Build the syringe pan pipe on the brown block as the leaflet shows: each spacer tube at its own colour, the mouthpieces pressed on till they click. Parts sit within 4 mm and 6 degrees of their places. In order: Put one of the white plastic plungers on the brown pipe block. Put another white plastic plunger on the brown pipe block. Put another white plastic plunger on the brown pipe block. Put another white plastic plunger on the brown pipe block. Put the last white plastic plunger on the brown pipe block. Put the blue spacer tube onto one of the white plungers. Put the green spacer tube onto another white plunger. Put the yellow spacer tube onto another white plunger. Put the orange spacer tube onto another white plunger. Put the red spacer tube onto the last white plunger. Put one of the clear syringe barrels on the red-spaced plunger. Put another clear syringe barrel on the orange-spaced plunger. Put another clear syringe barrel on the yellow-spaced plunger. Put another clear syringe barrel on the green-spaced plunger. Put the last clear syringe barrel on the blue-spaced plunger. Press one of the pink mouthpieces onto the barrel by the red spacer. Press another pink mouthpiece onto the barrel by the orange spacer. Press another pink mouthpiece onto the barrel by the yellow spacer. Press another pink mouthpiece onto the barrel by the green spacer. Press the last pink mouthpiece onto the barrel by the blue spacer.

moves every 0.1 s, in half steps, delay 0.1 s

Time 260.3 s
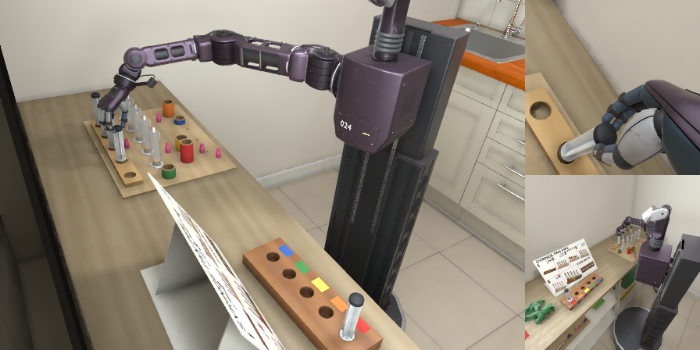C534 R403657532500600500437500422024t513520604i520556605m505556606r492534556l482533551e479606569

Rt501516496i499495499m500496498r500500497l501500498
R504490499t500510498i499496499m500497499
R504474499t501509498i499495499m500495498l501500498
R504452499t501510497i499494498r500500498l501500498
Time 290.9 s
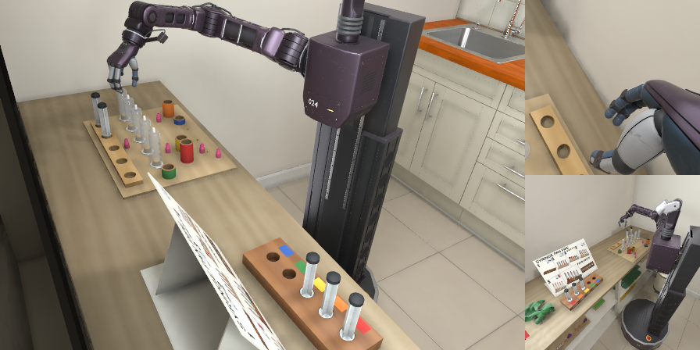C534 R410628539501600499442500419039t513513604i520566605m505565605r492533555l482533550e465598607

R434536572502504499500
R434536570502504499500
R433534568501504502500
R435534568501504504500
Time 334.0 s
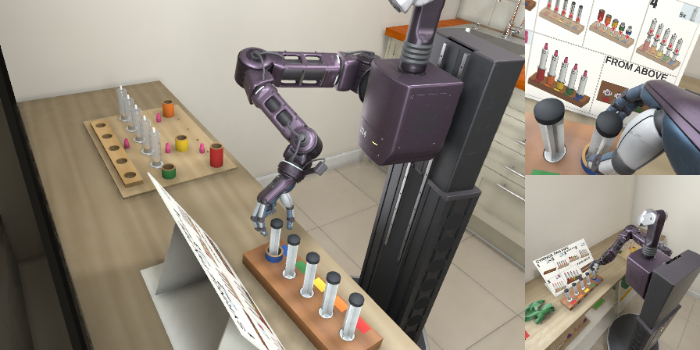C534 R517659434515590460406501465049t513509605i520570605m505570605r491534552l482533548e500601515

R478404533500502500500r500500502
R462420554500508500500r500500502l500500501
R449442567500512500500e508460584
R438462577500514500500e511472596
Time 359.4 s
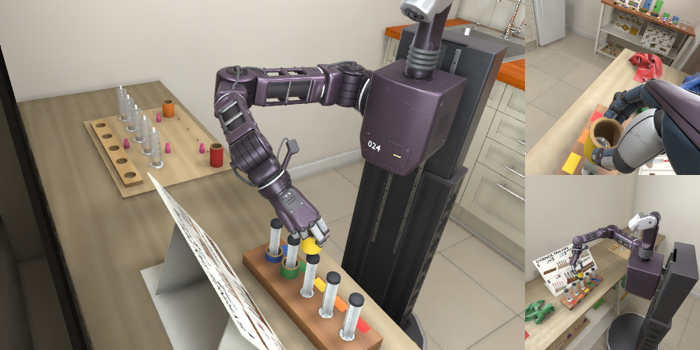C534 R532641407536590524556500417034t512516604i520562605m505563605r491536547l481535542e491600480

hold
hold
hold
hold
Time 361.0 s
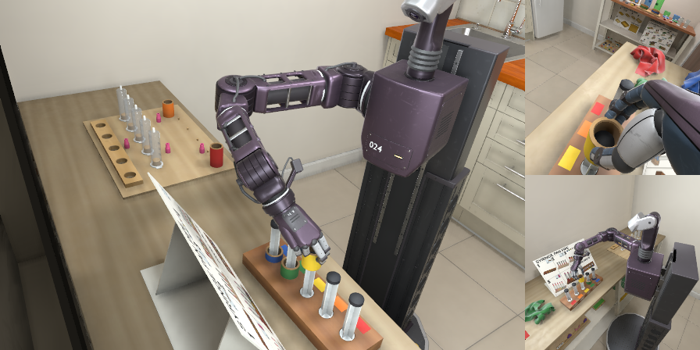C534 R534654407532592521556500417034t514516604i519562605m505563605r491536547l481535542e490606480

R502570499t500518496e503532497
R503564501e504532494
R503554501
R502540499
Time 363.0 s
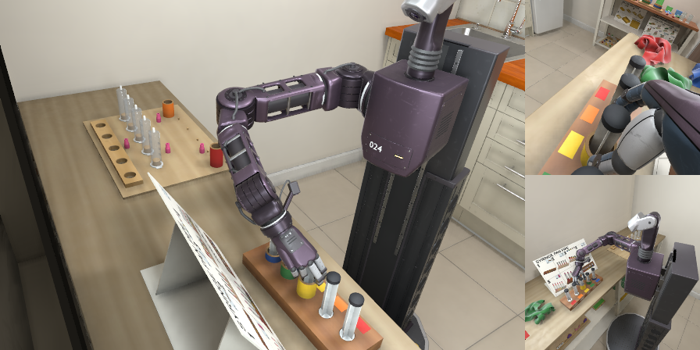C534 R533664407531593521556500417049t513508605i520570606m505570605r492534552l482534547e491613479

R479442476503504497500t500499500l500499502
R471470466504506492500
R469494466506506492500r500500501
R476504474504504494500
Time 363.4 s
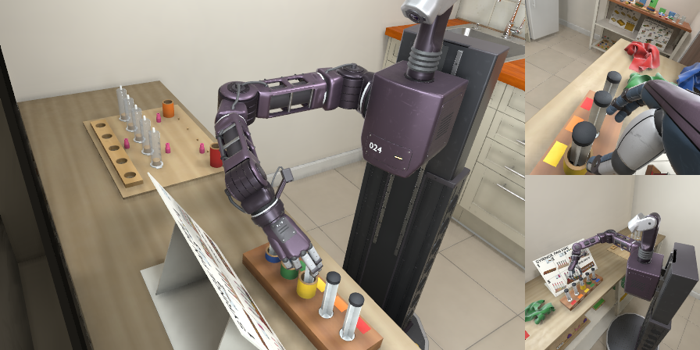C534 R528655402535591522554499416052t513507605i520572606m505571605r491534555l482532550e492608477

R488504485502504499500
R498502494
hold
R502500499500500500500
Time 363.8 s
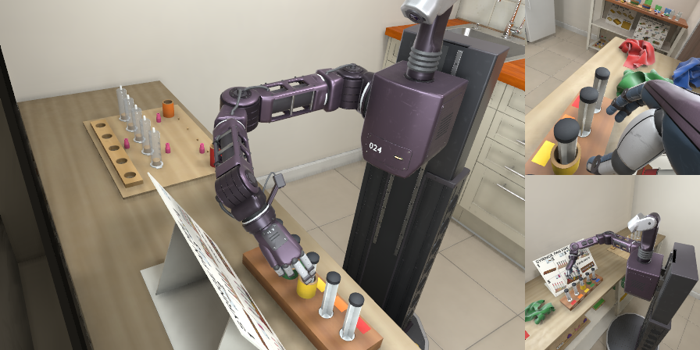C534 R525655399537590522552500415052t513507605i520572606m505571605r492534555l482532550e493610474

hold
hold
B500499499
B499494493
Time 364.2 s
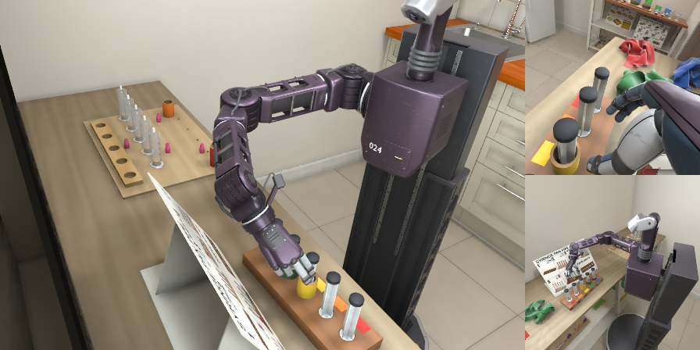C534 R525655399537590523552500415052t513507605i520572606m505571605r492534555l482532550e493610473

B497484481
B494472466
B491462454
R497498510 B489454444
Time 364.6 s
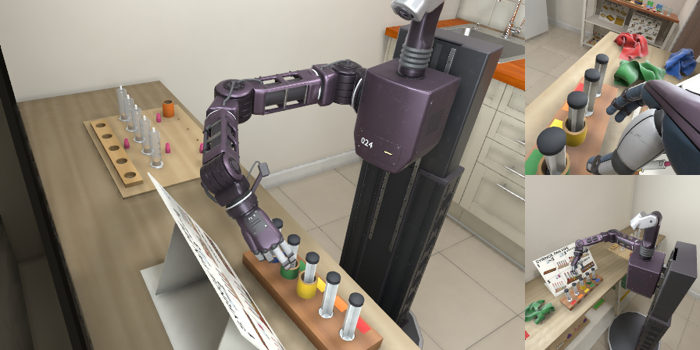C534 R511656415539590519544500410052t513507605i520572606m505571605r492534555l482532550e486610494

B488448437
B487444431
B486443430
B485442429
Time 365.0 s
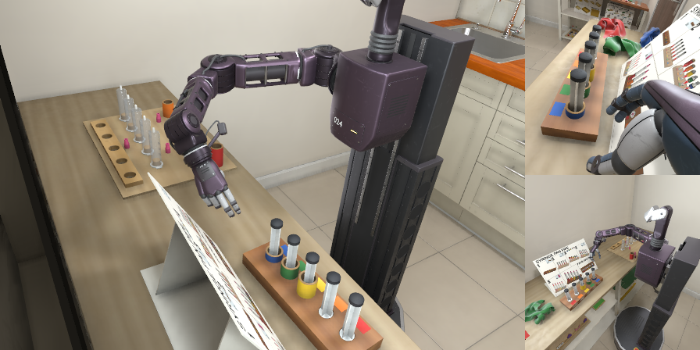C534 R487656452542590512527500404052t513507605i520572606m505571605r492534555l482532550e477610526

B487446434
B489452441
B491460452
B493470463
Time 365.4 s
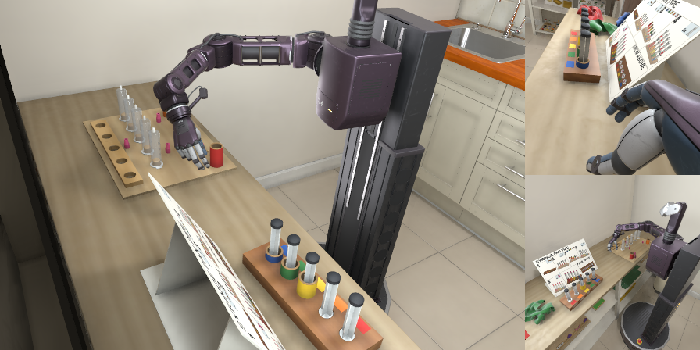C534 R469655496543590503508499400052t513507605i520572606m505571605r492534555l482532550e474610572

B495480475
B498491488
B503494492
B510488482
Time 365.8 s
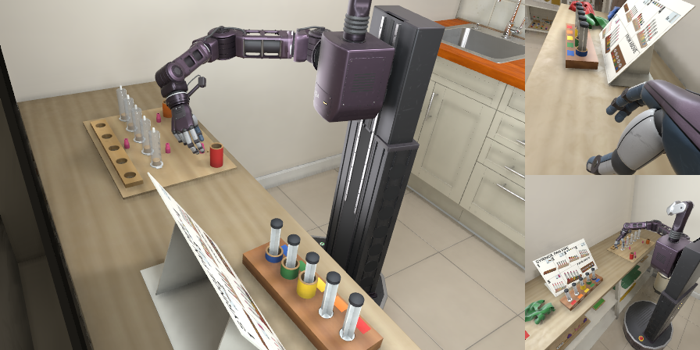C534 R465655510543590500502500400052t513507605i520572606m505571605r492534555l482532550e475610590

B517478468
B524468454
B529461443
B532455434
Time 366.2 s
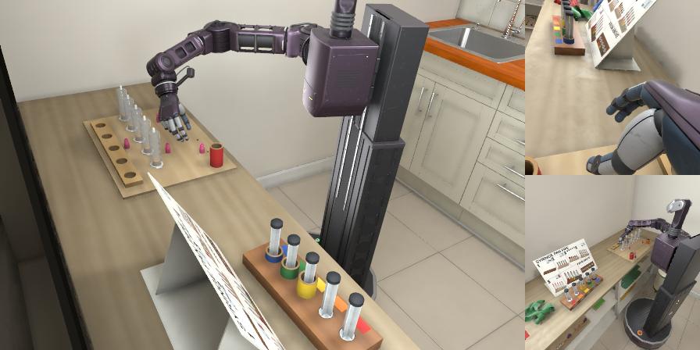C534 R450655531543590496491500400052t513507605i520572606m505571605r492534555l482532550e470610606

B533452430
B535449428
B535450428
B532454433
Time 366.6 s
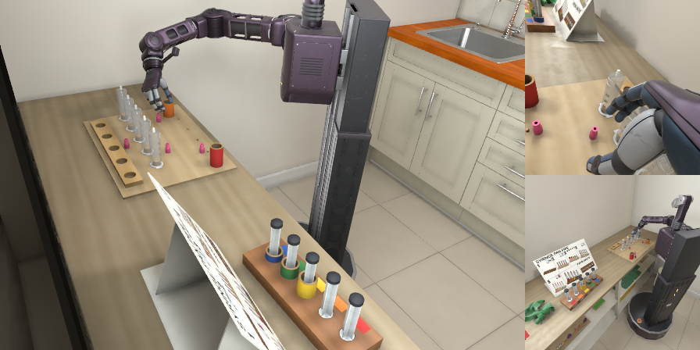C534 R429655576541590487470500405052t513507605i520572606m505571605r492534555l482532550e465610645

B529459440
B524466451
B518474462
B512484476
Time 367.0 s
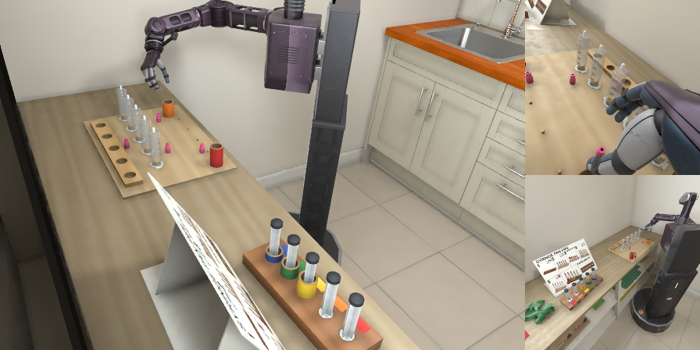C534 R420655616538590480454500411052t513507605i520572606m505571605r492534555l482532550e467610679

B505494491
hold
hold
hold
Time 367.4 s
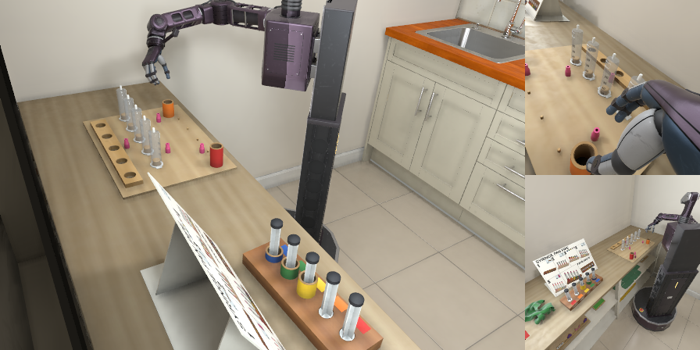C534 R419655621538590479451500413052t513507605i520572606m505571605r492534555l482532550e468610687

hold
hold
hold
hold
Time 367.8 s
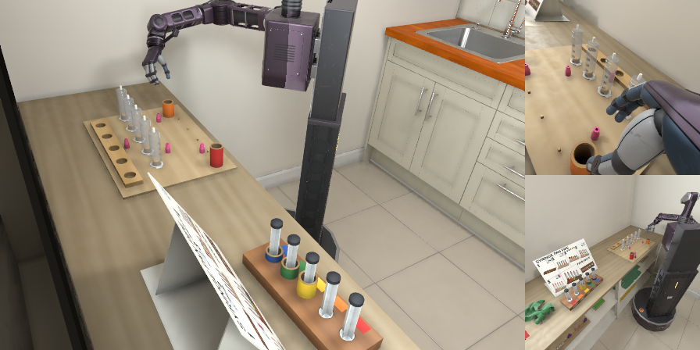C534 R419655622538590479451500413052t513507605i520572606m505571605r492534555l482532550e468610687

R499514496
R494530496500498500500
R492536494
R494532494501498502500
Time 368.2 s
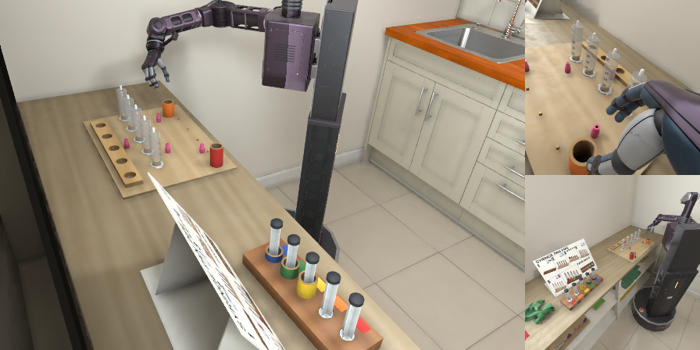C534 R418660622538590479452500412052t513507605i520572606m505571605r492534555l482532550e467613685

R498518494
R501506497
hold
hold
hold
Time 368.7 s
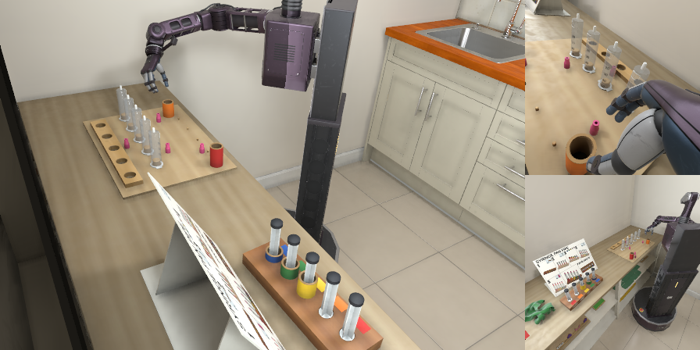C534 R417663621538590479453500412052t513507605i520572606m505571605r492534555l482532550e467615684

R509510495t500503500i500499500m500499500
R518522491t500509500i499496500m500496500r500500499l500501499
R526538489t500503500i500499500m500498500r501500500l501500500
R528546488t500499500i500499500r500500501
R522548490r500500501l500500501e508520506
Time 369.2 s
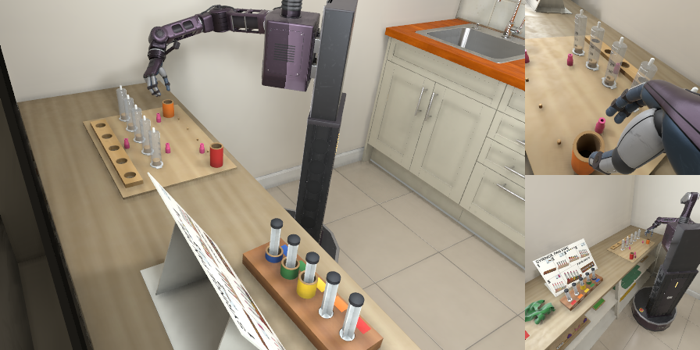C534 R420667620537590479453500412044t513512605i520569606m505569605r492534555l482533549e468617685

R513540495t500504500i500495500m500495500e502514499
R505528496t500505500
R501514497i500495500m501495500
R501504497t500504500i500494500m501495500
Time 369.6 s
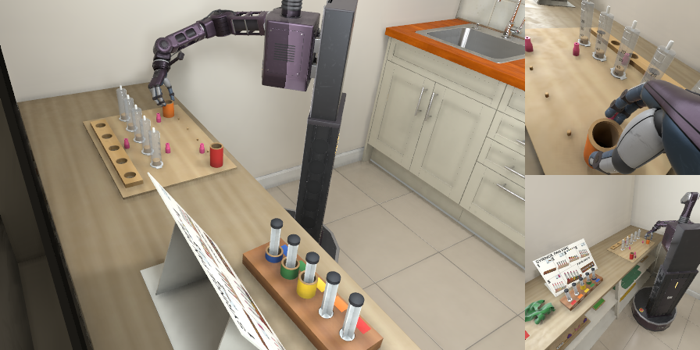C534 R423676619538590479453500412040t513513605i520566606m505565605r492534556l482533550e469621686

Rt500499500i500494500m500498500
Rt500503500i500498500
Rt501511498i499497499m500497499r500500498l501500498
Rt501519496i499494498m500494498
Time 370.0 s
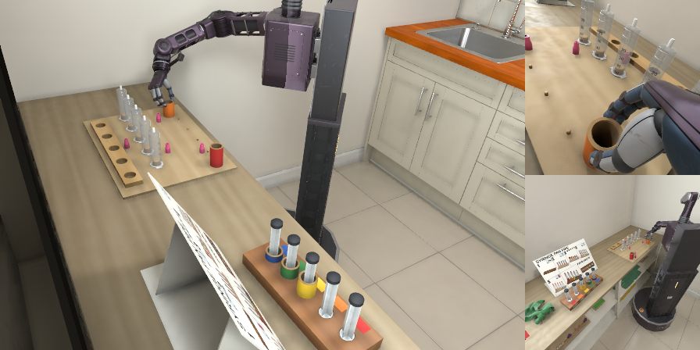C534 R423677619538590479453500412037t513513605i520563606m505563605r492534556l482533550e469621686

R501492497t501519496i499492498m500493498r500500497l501500498
R501476497t501518496i499490498m500491498l501500498
R500456487r500500498
R497438473502498499500r500500498l500500498
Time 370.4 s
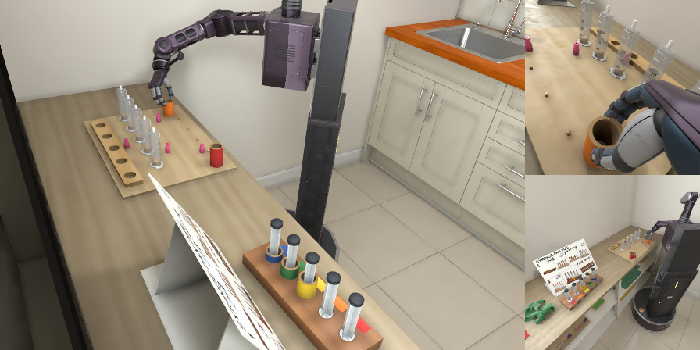C534 R423675619538590479453500412034t513516604i520563605m505563605r492534553l483533548e469620686

R492424458r500500498l500500498
R486416443500496500500
R483414434500496500500r500500498l500500498e471452453
R484414431499496498500e471450447
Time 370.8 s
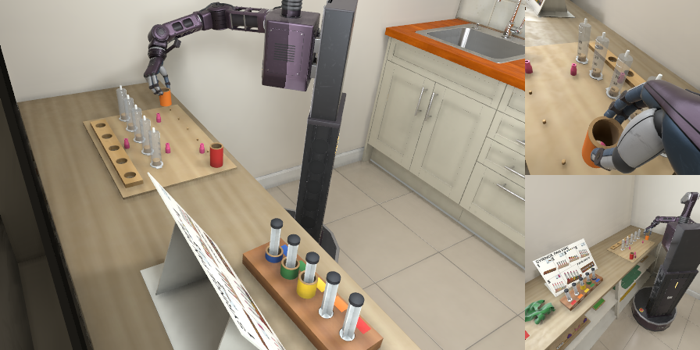C534 R421660612538590480454500411034t513516604i520563605m506562605r492534551l483533546e465613682

R486420435500496500500e474456445
R486428443r500501498l500501499e480462450
R490444455500498500500e485472457
R492460467e491480467
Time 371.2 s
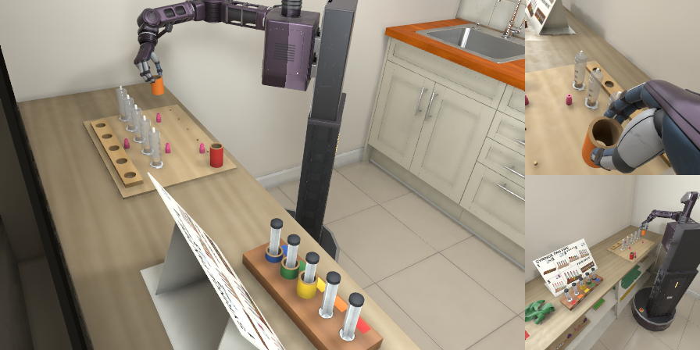C534 R418642598539590482457501410034t513516604i520563605m506562605r492534548l482534544e460602669

R497478480500498500500e495490480
Rm499491497r499501499l500501499e497496491
hold
R502500499
